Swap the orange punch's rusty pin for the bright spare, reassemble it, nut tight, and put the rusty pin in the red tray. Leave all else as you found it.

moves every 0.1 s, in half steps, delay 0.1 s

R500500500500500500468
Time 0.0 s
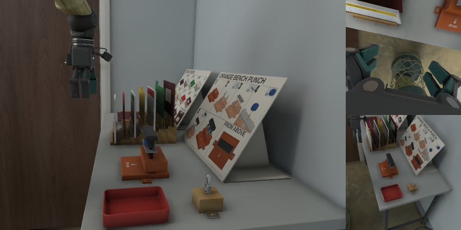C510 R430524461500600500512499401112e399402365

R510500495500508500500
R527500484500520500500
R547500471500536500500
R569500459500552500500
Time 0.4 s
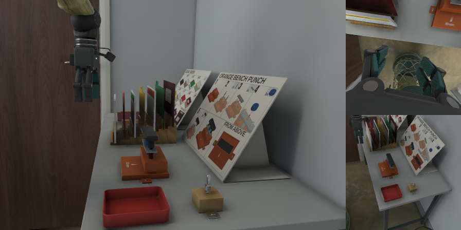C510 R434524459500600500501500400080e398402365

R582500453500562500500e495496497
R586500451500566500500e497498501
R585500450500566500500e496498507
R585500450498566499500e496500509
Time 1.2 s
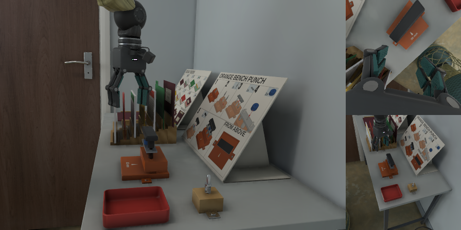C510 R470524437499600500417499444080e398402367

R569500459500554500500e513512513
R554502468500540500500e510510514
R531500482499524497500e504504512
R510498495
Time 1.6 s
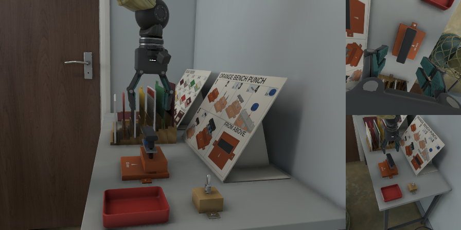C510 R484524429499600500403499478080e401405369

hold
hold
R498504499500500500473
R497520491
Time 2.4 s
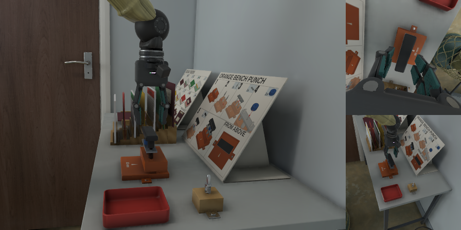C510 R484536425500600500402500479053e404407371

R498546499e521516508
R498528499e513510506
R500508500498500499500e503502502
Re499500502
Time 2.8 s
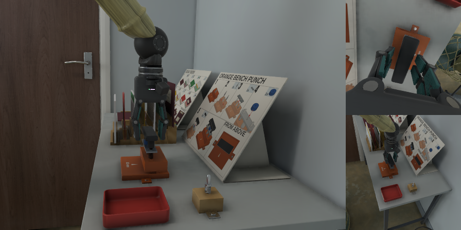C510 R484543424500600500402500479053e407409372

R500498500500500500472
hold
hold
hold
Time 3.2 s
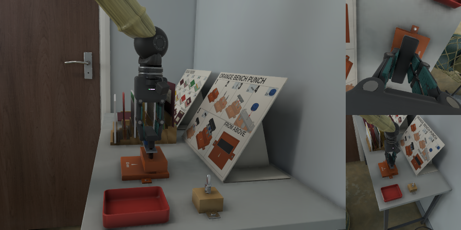C510 R484542424500600500402500479031e407409372

hold
hold
R500480500500500500490
R503464502
R525462506
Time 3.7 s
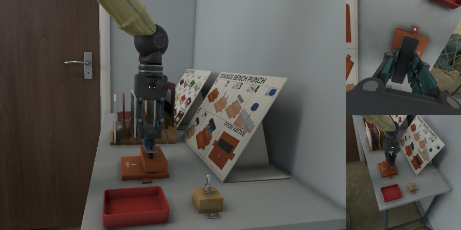C510 R484540424500600500402500479031e407409371

R547474511
R574494519
R584512521
R572544518e561554516
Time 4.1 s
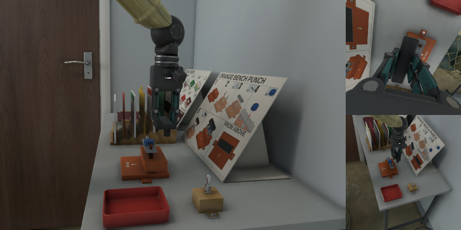C510 R496535427499600500402499479031e410412373

R552570512
R527586506
R506588502
R498572499
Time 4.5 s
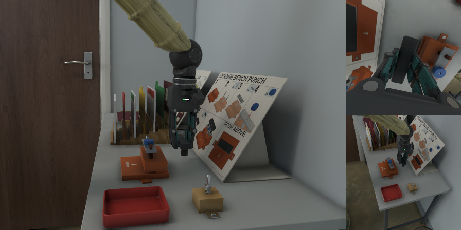C510 R506553429499600500402499479031e424426378

R498550499
R498526499e513512499
R498512499500500500522
hold
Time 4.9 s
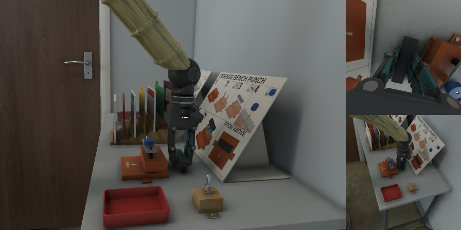C510 R506561429500600500402500479031e427429379

R499500502
R499500502
hold
hold
R500478500
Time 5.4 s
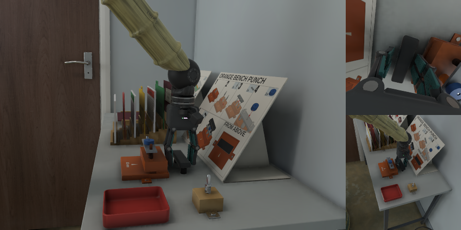C510 R506561429500600500402500479053e427429379

R500452500
R494424498500496500500
R483410496500490500500
R459414493500472500500e457446456
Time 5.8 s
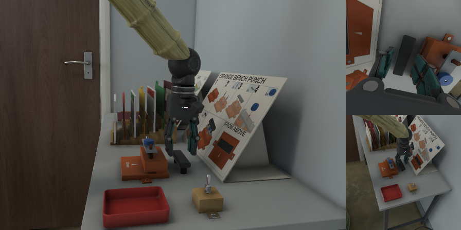C510 R506552429500600500403500477053e423424377

R433432486500454500487e458446440
R419462482500446500500e463452436
R416490482499444502500
R441516488499458502500
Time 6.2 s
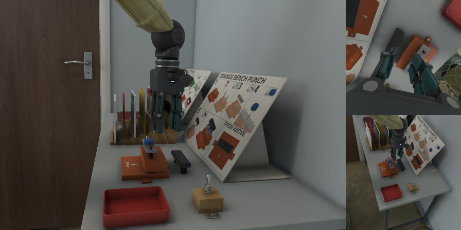C510 R490537426501600500416501445040e412411363

R468534494499478502500
R488538497501492503500
R496534500
R500522500500500500500
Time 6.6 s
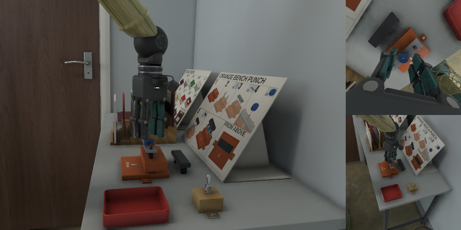C510 R484543425500600500426500433040e414412362

R500510500500500500477
R500502500
R500500500
hold
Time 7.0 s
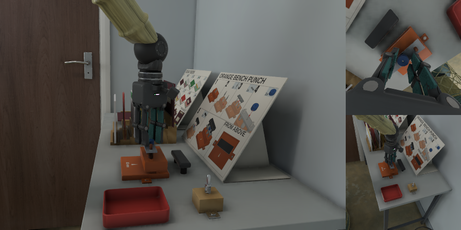C510 R484546425500600500426500433024e415413362

hold
hold
R500500500498472499500
R500500500498440499490e526516455
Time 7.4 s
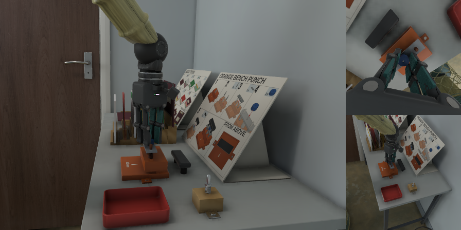C510 R484546425500600500428500431023e415413362

R499500497500414500500
R499500497502398501500
R498500499502396501500
R498500499502408501510e544536435
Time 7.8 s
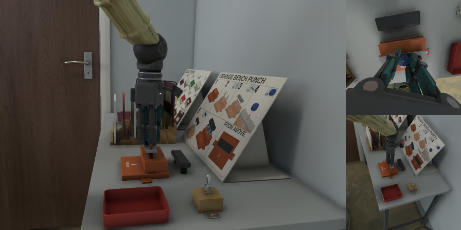C510 R484546425501600499497499400022e424419348

R498500499502444501505
hold
R499500502500498500500
hold
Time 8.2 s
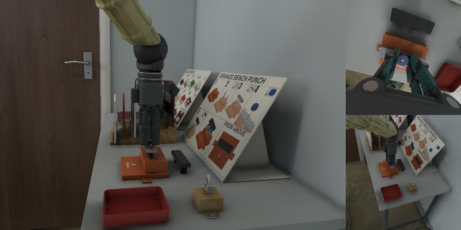C510 R484546424500600500522500402028e427422342

hold
R484500492
R466500486
R454500487
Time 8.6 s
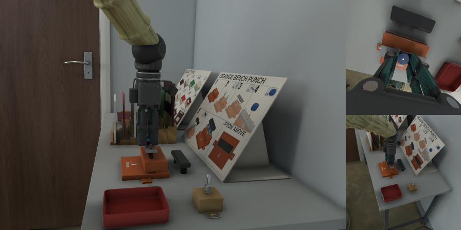C510 R482546424501600500522500402029e427421342

R459500493
R488500507e501500503
R526498519
R560500522
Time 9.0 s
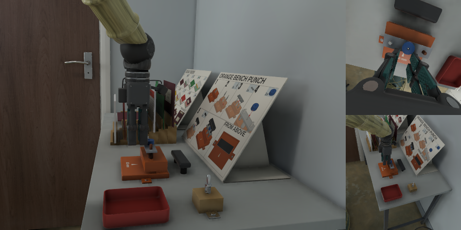C510 R477546424501600500521500402029e424418341

R576500525
R570502516
R551500506e523526498
R512500493
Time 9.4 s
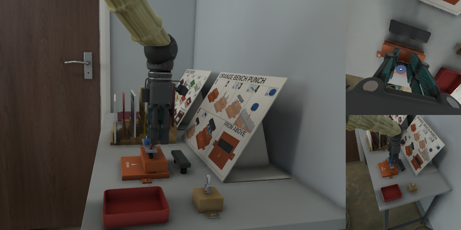C510 R492546427500600499521499402028e431426345

R472498480
R440496478
R422496476
R430498484e470470483
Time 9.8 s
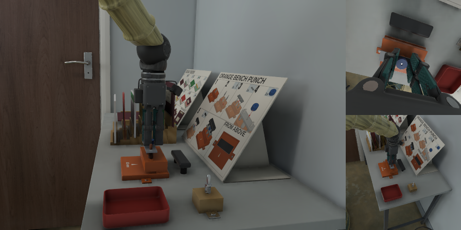C510 R484546424501600500521500402029e428422342

R450498492
R488500504
R525500521
R558500525
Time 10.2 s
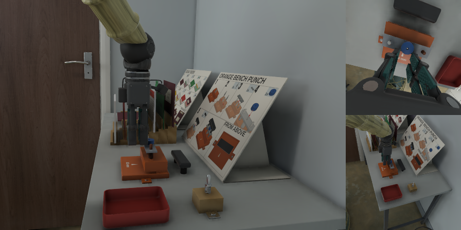C510 R478545424501600500521500402029e425419342

R575500524e540538516
R570500516
R550502508
R510502495
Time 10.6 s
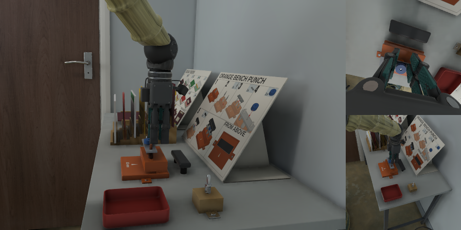C510 R491545427500600499521499402028e430425344

R474498481
R442496475
R422498476e465466477
R428498482
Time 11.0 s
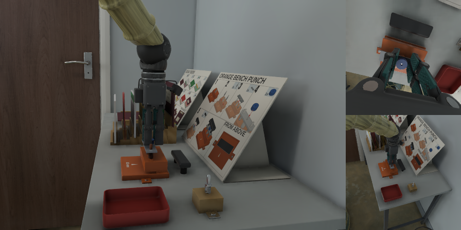C510 R482546424501600501521501402029e426420341

R450498492
R488498507
R525498521
R558500525
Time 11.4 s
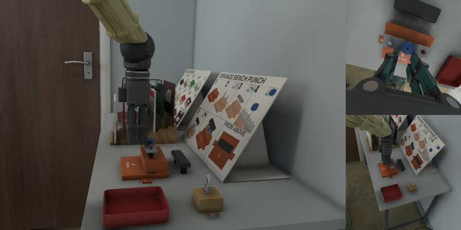C510 R477545424501600500521500402028e424418341

R576502522e540540516
R570502516e536538507
R551502509
R512502496
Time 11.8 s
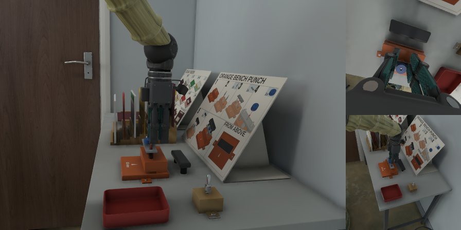C510 R491545427500600499521499402028e430425344

R474500478
R441496474
R424496478e465464477
R430498484e470470483
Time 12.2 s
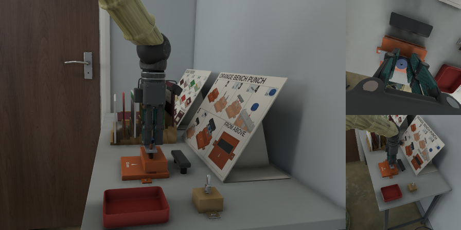C510 R484545424501600500521500402029e428422342

R449498491
R487498506
R525498521
R560500524
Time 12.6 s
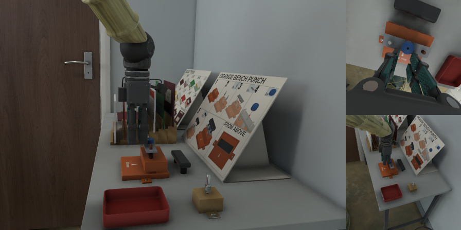C510 R478545424501600500521500402029e424419342

R576502525e540540516
R570502516
R548502507
R509502494
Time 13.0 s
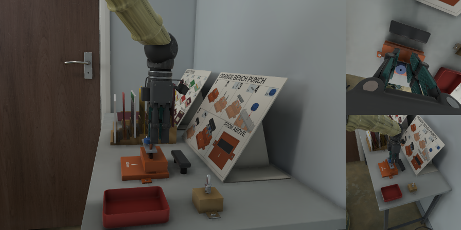C510 R491545427500600499521499402028e430425344

R472498480
R442496475
R425500476e467466477
R431500485e472472484
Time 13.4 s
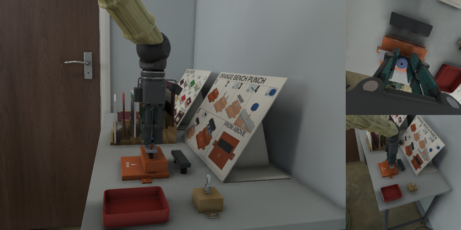C510 R484545424501600500521500402029e428422342

R454500494
R507500512
R548500526
R547502516
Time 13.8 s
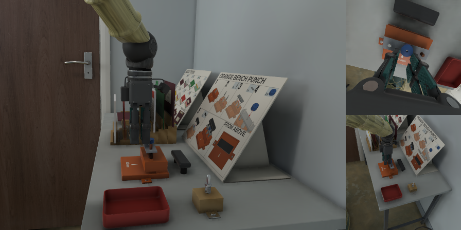C510 R481545425501600500521500402029e426420342

R521500501500500500488
R505500496
hold
R500500500
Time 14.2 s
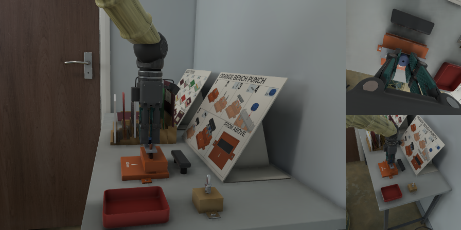C510 R484545425500600500521500402022e427421343

R500498500500500500492
R500496500
R500494500
hold
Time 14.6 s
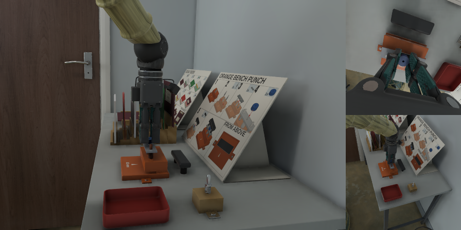C510 R484544425500600500521500402022e427421342

hold
hold
R501480498500498500500e497498486
R504464493500492500500
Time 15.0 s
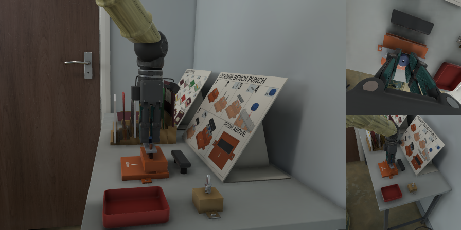C510 R484543425500600500522500402022e427421341

R517464473500474500500
R530478453500454500500
R537490438500440500500
R541498432500432500500e528544411
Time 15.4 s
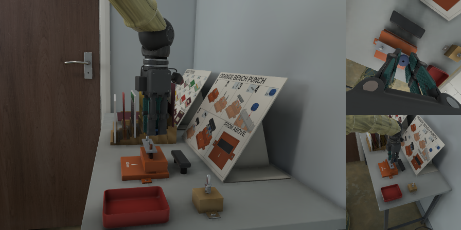C510 R489537417500600500545500411022e427422333

R543504430500430500500e530552412
R544512431500432500500e525550424
R539536439498438499500e526552441
R531564451498448499500
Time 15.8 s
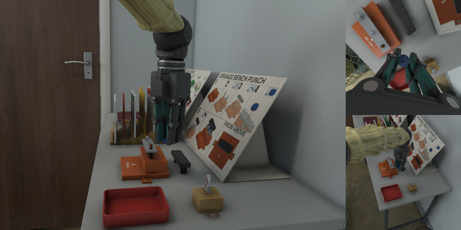C510 R499541401500600500587500450022e435436311

R518588471500470500500
R506592490500490500500e529540502
R497576501e523530508
R499554502
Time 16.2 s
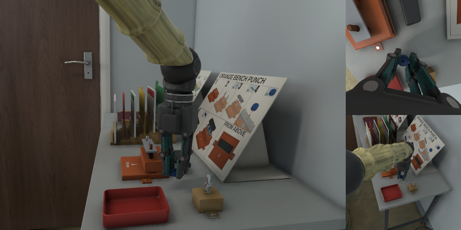C510 R502558397499600500593501463022e440444310

R500530500
R500512500501500498518
hold
hold
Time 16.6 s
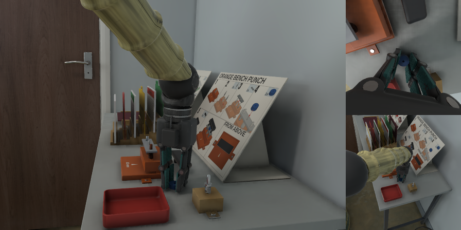C510 R502563397500600500593500463028e443447311

hold
hold
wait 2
R500480500500496500500
R499456502500490500500
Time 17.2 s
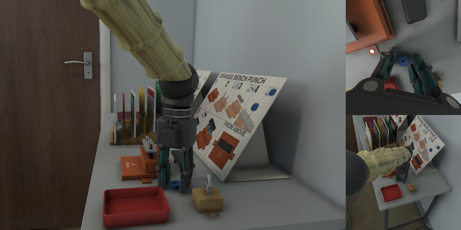C510 R502563397500600500593500463040e442446311

R498428503500484500500e482482484
R495412504500478500500e479478482
R487410520500470500500e479476492
R474420540500466500504e486478507
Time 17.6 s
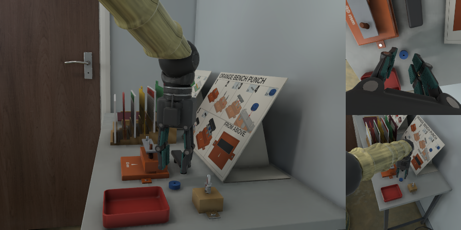C510 R501549397500600500597500474040e438442307

R462448563499464502500e497484527
R452472579499464502500e506488542
R448490585500466500500e512494548
R448500581500468500500e512498548
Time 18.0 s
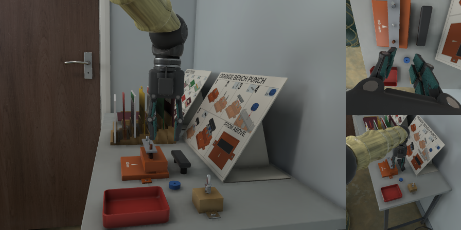C510 R494537410500600500600500501044e437438312

R459510564500474500500e512504541
R472520544500482500500e512510529
R485532524
R495542508502498501500
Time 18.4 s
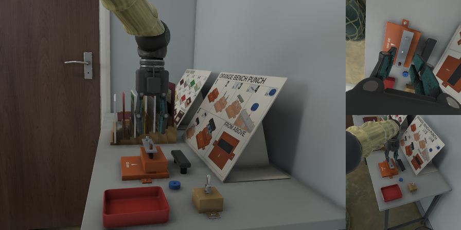C510 R485539424501600499598500520044e440439321

R499542502
R500536500
R500520500
R500506500
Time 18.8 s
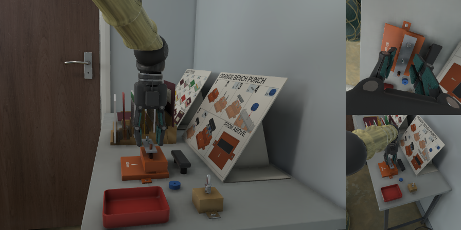C510 R484547425500600500598500521044e442442324

hold
R498498499500500500477
hold
R500500500
